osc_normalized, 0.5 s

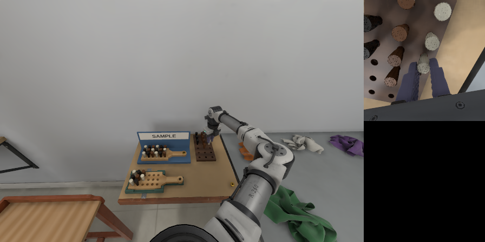R 835 -160 54, 0 -1 -100, 55 -84 0, 17. Base. Camera 257 4 647, 80 3 -60, 4 -100 0

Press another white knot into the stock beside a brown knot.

[-0.006, 0.007, 0.216, 0.000, 0.000, 0.000, 1.00, 0.000, 0.000, 0.000]
